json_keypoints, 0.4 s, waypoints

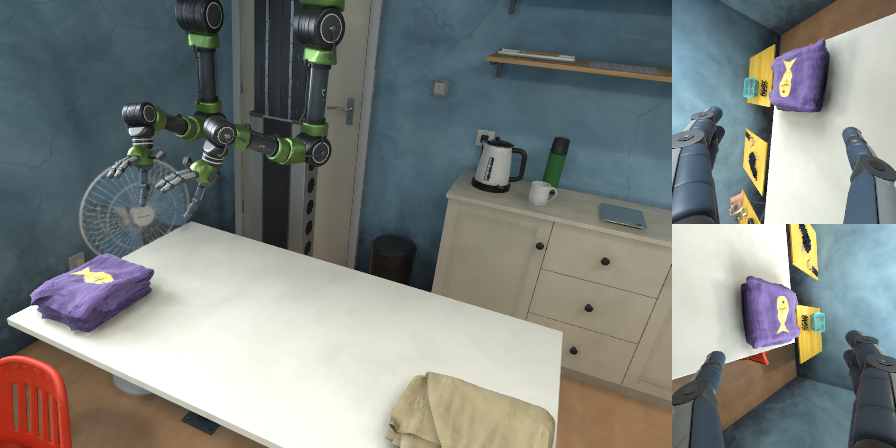R 510 -157 244, 76 28 -59, 61 0 79, 126, tips 0 -75 145, 12 74 146, -12 74 147. L 509 16 244, 76 -27 -59, -61 0 -79, 126, tips 0 75 145, 12 -74 147, -12 -74 146. Base. Camera 1482 917 798, -83 -35 -42, -42 91 7
{"right": {"points": [419.1, -190.3, 314.2, 465.7, -157.2, 185.9, 555.0, -157.2, 301.5], "thumb": [0.0, -75.3, 145.1], "index": [11.5, 74.0, 146.2], "middle": [-11.5, 74.2, 146.7]}, "left": {"points": [417.9, 48.8, 314.7, 464.9, 15.8, 186.5, 554.0, 16.2, 302.3], "thumb": [0.0, 75.3, 145.2], "index": [11.5, -74.1, 146.7], "middle": [-11.5, -74.1, 146.5]}, "base": [0.0, 0.0, 0.000]}

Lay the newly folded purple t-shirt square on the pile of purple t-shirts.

{"right": {"points": [403.7, -189.9, 322.8, 452.9, -157.1, 195.4, 539.9, -156.7, 312.7], "thumb": [0.0, -75.3, 145.2], "index": [11.5, 74.3, 146.1], "middle": [-11.5, 74.1, 146.7]}, "left": {"points": [402.6, 57.0, 323.6, 452.0, 24.6, 196.1, 539.0, 25.0, 313.6], "thumb": [0.0, 75.3, 146.0], "index": [11.5, -74.0, 146.8], "middle": [-11.5, -74.5, 146.3]}, "base": [0.0, -0.1, 0.000]}
